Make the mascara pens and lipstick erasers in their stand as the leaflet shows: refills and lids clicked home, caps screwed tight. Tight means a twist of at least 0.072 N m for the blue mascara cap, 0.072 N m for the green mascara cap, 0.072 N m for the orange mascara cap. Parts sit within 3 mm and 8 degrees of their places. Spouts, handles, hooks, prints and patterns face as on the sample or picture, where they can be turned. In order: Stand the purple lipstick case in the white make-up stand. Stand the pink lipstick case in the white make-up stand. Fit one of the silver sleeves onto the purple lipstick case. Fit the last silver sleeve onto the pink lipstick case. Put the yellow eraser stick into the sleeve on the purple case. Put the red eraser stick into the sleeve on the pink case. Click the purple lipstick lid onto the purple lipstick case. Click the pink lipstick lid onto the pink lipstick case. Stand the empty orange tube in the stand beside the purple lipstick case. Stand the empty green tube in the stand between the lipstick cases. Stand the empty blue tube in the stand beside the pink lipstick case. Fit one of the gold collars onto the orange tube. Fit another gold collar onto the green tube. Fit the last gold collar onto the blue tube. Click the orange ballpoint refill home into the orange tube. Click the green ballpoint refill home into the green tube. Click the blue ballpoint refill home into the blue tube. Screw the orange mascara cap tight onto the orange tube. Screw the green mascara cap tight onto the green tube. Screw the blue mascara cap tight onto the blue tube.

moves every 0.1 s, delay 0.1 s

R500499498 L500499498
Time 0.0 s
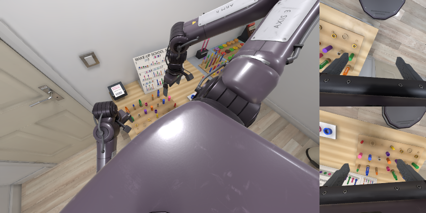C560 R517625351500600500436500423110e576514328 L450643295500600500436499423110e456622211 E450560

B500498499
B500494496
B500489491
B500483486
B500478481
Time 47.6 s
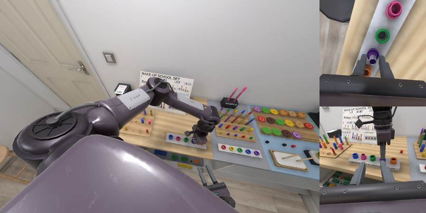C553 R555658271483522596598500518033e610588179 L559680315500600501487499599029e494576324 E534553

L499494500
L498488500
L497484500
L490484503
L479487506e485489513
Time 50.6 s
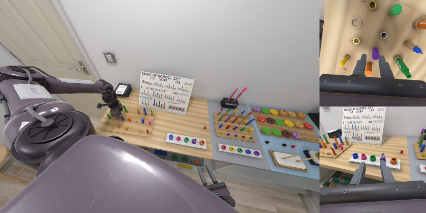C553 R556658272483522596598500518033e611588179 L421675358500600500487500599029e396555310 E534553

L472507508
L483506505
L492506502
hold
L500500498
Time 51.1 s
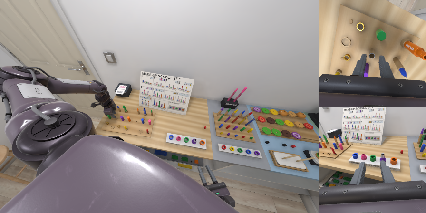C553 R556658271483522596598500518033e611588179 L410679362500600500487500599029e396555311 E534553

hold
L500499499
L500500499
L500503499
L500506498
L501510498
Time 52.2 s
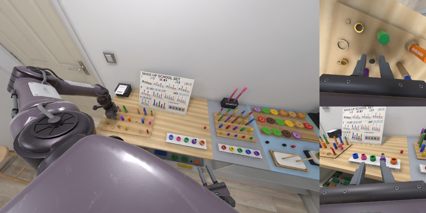C553 R556658271483522596598500518033e611588179 L410686361500600500487500599029e399558314 E534553

hold
L500499499500500500471
hold
hold
hold
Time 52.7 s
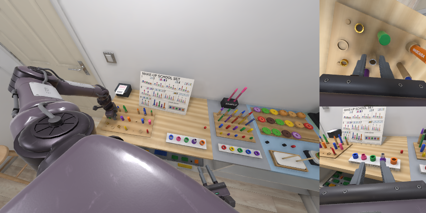C553 R556658271483522596598500518033e611588179 L410686361500600500487500599029e400558314 E534553

hold
hold
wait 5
L501498499
L502498498
hold
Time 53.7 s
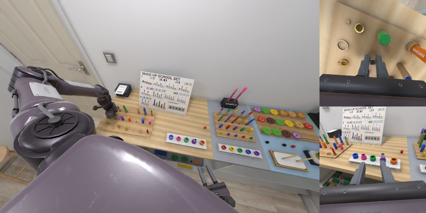C553 R556658271483522596598500518033e611588179 L410686361500600500487500599015e399558314 E534553

hold
L502496498
L502493498
L501487498
L502481498
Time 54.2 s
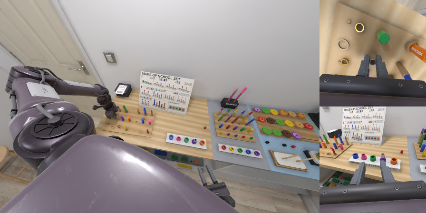C553 R556658271483522596598500518033e611588179 L410684361500600500487500599015e399557313 E534553

L507473497
L515468494
L529471489
L542477484
L549484482
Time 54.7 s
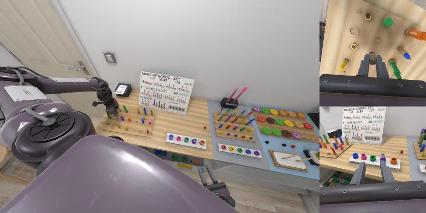C553 R556658272483522596598500518033e611588179 L420670358500600500487500599015e393554307 E534553

L551490481
L552494480
L552496480
L552497480
L552498480
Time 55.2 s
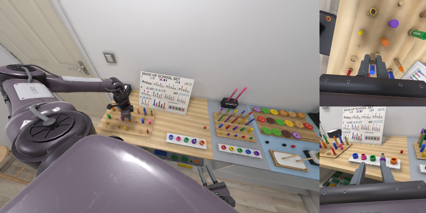C553 R556658272483522596598500518033e611588179 L448666348500600500487500599015e397555312 E534553

L552499480e527507527
L552499480e532504529
L552499481e537508528
L552500480e540508527
L551501480499500500500e544509525
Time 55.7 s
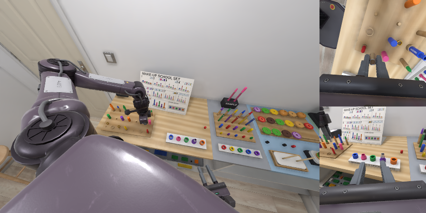C553 R555658271483522596598500518033e611588179 L477665338500600501487500599015e412558326 E534553

L551501481
L551502480
L552502480
L552503481
L550504481e554510506
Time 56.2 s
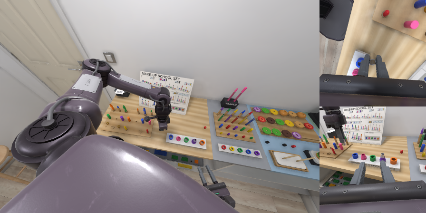C553 R555658271483522596598500518033e611588179 L506667328500600500487500599015e437564337 E534553

L548504482e552508502
L544505484
L535507486
L526508489
L515508494
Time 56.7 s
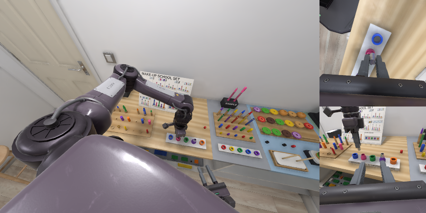C553 R555658271483522596598500518033e610588179 L529670320500600500487500599015e463570338 E534553

L507507497
hold
hold
hold
hold
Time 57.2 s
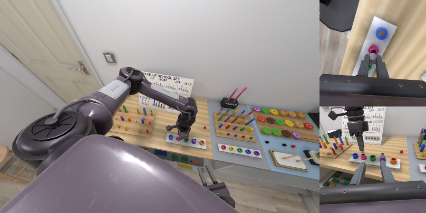C553 R555658271483522596598500518033e610588179 L533673319500600500487500599015e468572336 E534553

hold
hold
L498500501
hold
L498500500
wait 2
L497503499
L497507499
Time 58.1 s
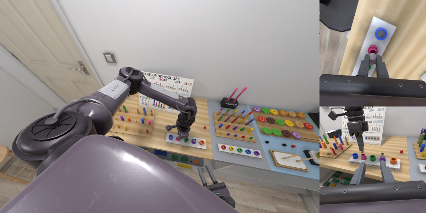C553 R555658271483522596598500518033e610588179 L532673319500600500487500599015e468572336 E534553

L497509500
L498508500
L499509499
L499511499
L498511499
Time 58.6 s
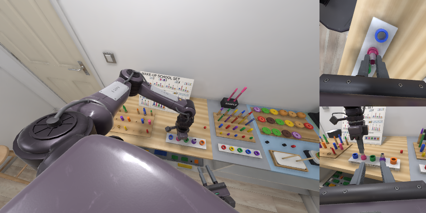C553 R555658271483522596598500518033e610588179 L532677319500600500487500599015e468575335 E534553

L498511499
L498511499
L498510499
L498510499
L497508499
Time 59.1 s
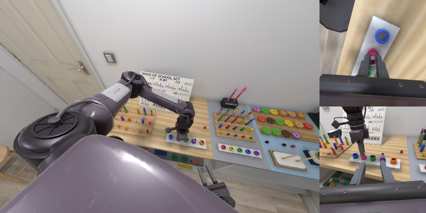C553 R555658272483522596598500518033e610588180 L533681320501600500487500599015e469577335 E534553

L497505499
L497502499e504499500
L497500499
L497498499
hold
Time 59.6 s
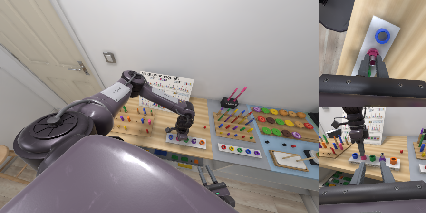C553 R555658272483522596598500518033e610588179 L532680319500600500487500599015e469576335 E534553

hold
L498498499
hold
L498499499500500501514
hold
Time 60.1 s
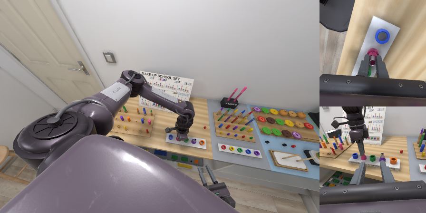C553 R555658271483522596598500518033e610588179 L532680319501600500487500599015e468575335 E534553

hold
hold
hold
hold
L499498500
L499490500
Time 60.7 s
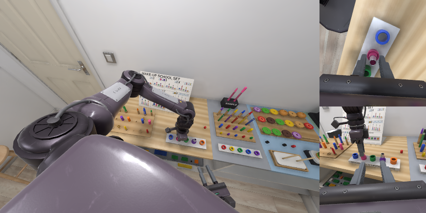C553 R555658271483522596598500518033e610588179 L532680319500600500487500599029e469575335 E534553

L497481500500500500497
L491480502
L481484503
L467488506
L456491508
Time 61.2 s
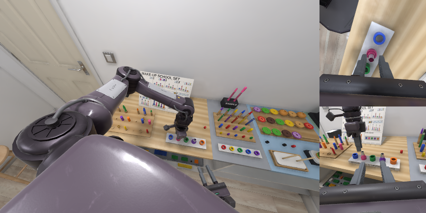C553 R555658271483522596598500518033e610588179 L528672320500600500487500599026e463571337 E534553

L450493509e454489502
L448495510e451487499
L449497510e450487495
L449498509
L449498510500500500500
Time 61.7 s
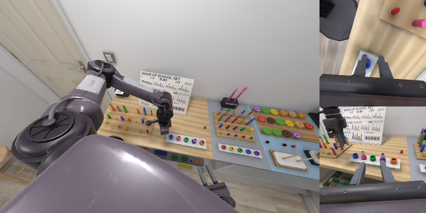C553 R555658271483522596598500518033e611588179 L502669325500600500487500599026e438565337 E534553

L448498510
L449498509
L448499509
L449500510
L449500510
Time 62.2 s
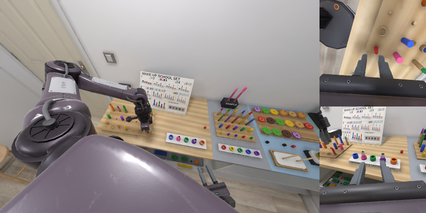C553 R555658271483522596598500518033e611588179 L474668330500600500487500599026e411560325 E534553

L449501509
L450501509
L453502509501500499500
L458504508
L466506506
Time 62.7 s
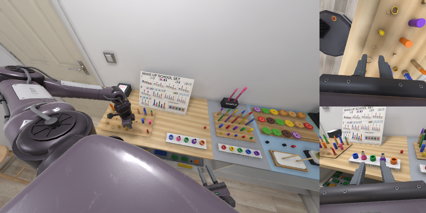C553 R556658272483522596598500518033e611588179 L449669335500600500487500599026e394554308 E534553

L475507505
L486507502
L494506500
L498504499
hold
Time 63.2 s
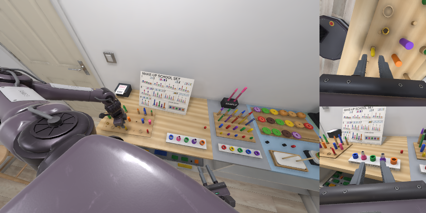C553 R556658272483522596598500518033e611588179 L435673338500600500487500599026e391552304 E534553

hold
hold
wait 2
L502499498
hold
hold
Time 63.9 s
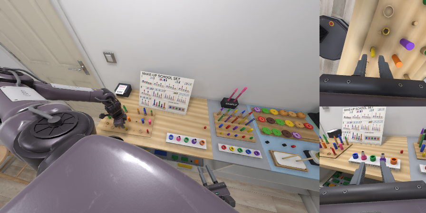C553 R556658272483522596598500518033e611588179 L435674338500600500487500599026e392553304 E534553

hold
L500503499
L500508499
L500513499
L501516500
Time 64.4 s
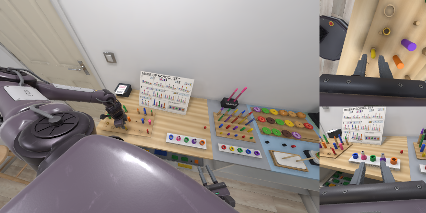C553 R556658272483522596598500518033e611588180 L435676338500600500487500599026e392553306 E534553

L501513499
L500508499
L500503499
hold
hold
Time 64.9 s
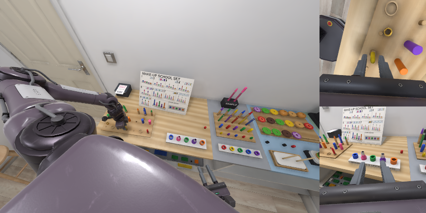C553 R556658272483522596598500518033e611588179 L435682338500600500487500599026e395555309 E534553

L500499499500500500474
hold
hold
hold
hold
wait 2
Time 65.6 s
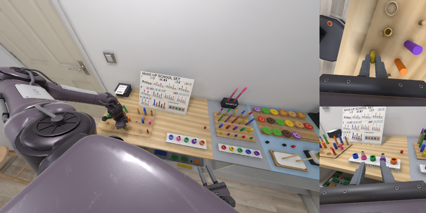C553 R556658272483522596598500518033e611588179 L435681338500600500487500599011e395555309 E534553

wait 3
L500497499
L500493499
L500488499
L502484498
L509479497
L519475495
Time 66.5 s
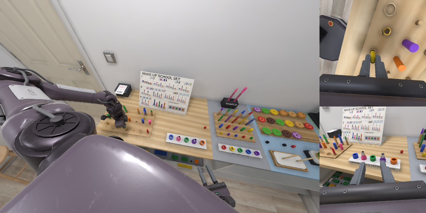C553 R556658272483522596598500518033e611588179 L435678338500600500487500599011e393554307 E534553

L533478492
L545483490
L551487489500500501500
L552490489e528509533
L552492488e533507534
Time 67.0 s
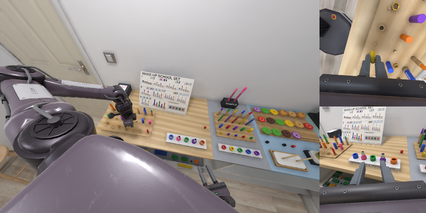C553 R556658272483522596598500518033e611588180 L455667335500600501487499599011e397555312 E534553

L551492489e539505534
L551494487499500500500e543508532
L552495488e545510529
L552496488e548508526
L552496488e552508522
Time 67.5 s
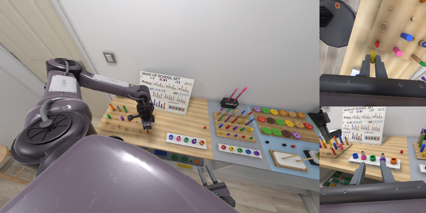C553 R555658271483522596598500518033e611588179 L483663329500600500487500599011e418560330 E534553

L552495489e554506518
L551496488
L552496489
L552497488
L552497488
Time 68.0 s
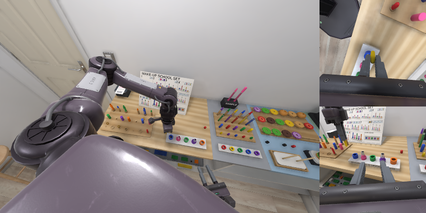C553 R555658271483522596598500518033e610588179 L512661323500600500487500599011e446563339 E534553

L551498489
L551499490e554502492
L551499489
L548500490
L543502490
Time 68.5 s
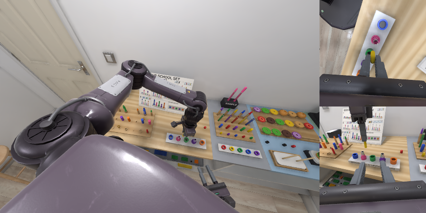C553 R555658271483522596598500517033e610588179 L541661318500600500487500599011e475566336 E534553

L535503492
L525505495
L514506497
L506506498
L501504499
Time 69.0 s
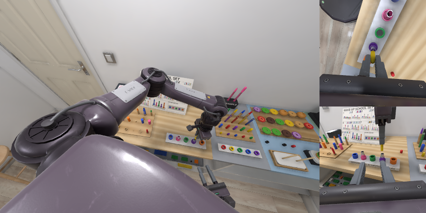C553 R555658271483522596598500518033e610588179 L558663314500600500487500599011e491568329 E534553

hold
hold
hold
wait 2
L497499501
hold
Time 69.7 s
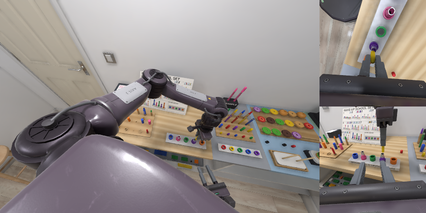C553 R555658271483522596598500518033e610588179 L559664314500600500487500599011e492569328 E534553

hold
L498499500
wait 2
L499503500
L498507500
L498508500
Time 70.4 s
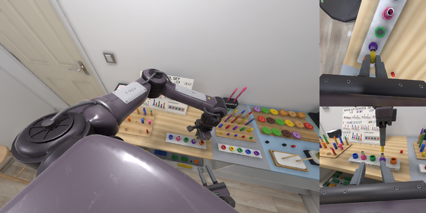C553 R555658271483522596598500518033e610588179 L559664314500600500487500599011e491569328 E534553

L499508500
L499511499
L498514499
L498516499
L498517500
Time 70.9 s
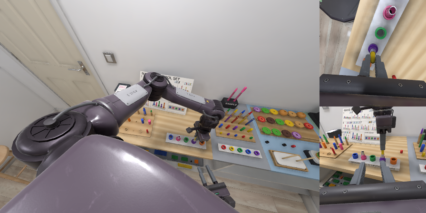C553 R555658271483522596598500518033e610588180 L559670315500600500487500599011e492572327 E534553

L498515500
L498512500
L498510499e504502497
L498510499
hold
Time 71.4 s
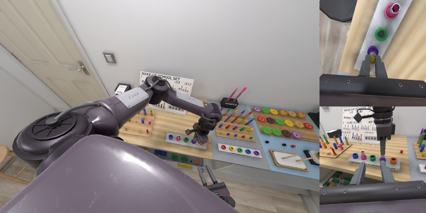C553 R555658272483522596598500518033e610588180 L559676315500600500487500599011e494574326 E534553

hold
L497508500
L497505500
L497503500
L497501499
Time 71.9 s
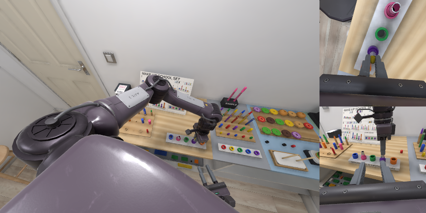C553 R555658272483522596598500518033e610588180 L559676315500600500487500599011e494574326 E534553

hold
L497501499
hold
hold
L497501499500500501515
hold
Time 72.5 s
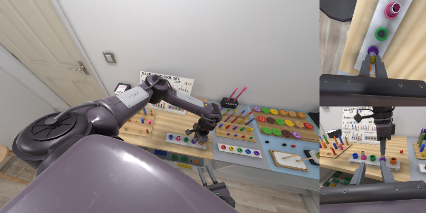C553 R555658271483522596598500518033e610588179 L559676315501600500487500599011e493574326 E534553

hold
hold
L499498500
L499496500
L499493500
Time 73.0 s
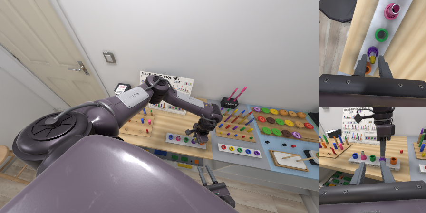C553 R555658271483522596598500518033e610588179 L559676314500600500487500599026e493574325 E534553

L498487499
L497481500
L491481502
L483484503
L470489506
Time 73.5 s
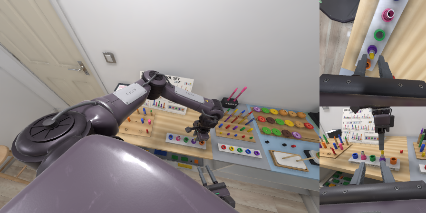C553 R555658271483522596598500518033e610588179 L556668315500600501487499599026e491571328 E534553

L458493509
L452496510e459494517
L450498510e455492515
L449499510e455495511
L449500510e453495508
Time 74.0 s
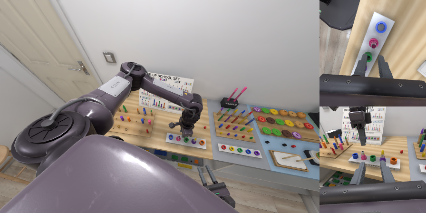C553 R555658271483522596598500518033e610588179 L533665320500600501487499599026e471567337 E534553

L450502510e451494505
L450502510e452494501
L450502510e452493498
L449503510500500500500
L450503510
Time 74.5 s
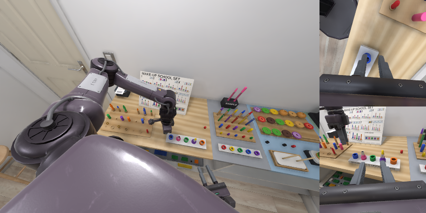C553 R555658271483522596598500518033e610588179 L509666325500600500487500599026e444564338 E534553

L450504510
L454506510
L459507508
L467508506
L476509505
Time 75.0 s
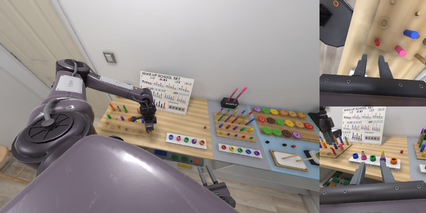C553 R555658271483522596598500518033e611588179 L481669331500600500487500599026e420561331 E534553

L486509503
L493507500e500499500
L498504499
hold
hold
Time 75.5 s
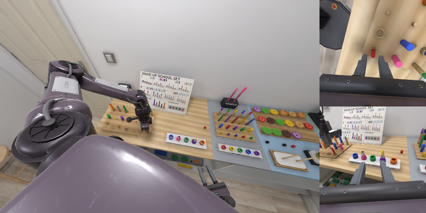C553 R555658271483522596598500518033e611588179 L476673332500600500487500599026e415561328 E534553

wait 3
L501499499
hold
L501500499
hold
hold
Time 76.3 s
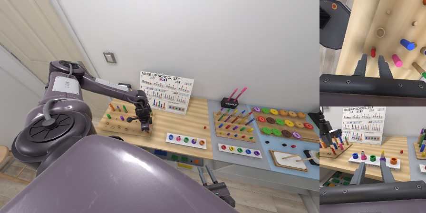C553 R555658271483522596598500518033e611588179 L476673332500600500487500599026e416561328 E534553

L499503499
L500508499
L500514499
L500516500
L500513500
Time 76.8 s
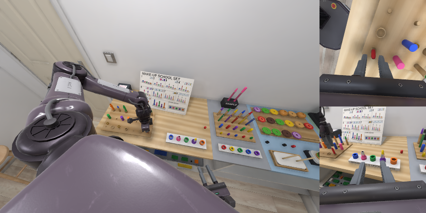C553 R555658271483522596598500518033e611588179 L476677332500600500487500599026e417563329 E534553

L500508500
hold
hold
L500500498500500500475
L500500499
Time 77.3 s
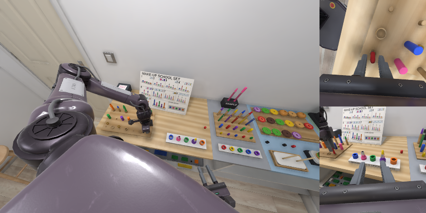C553 R555658271483522596598500518033e611588179 L477681332500600500487500599026e419564329 E534553

hold
hold
hold
hold
hold
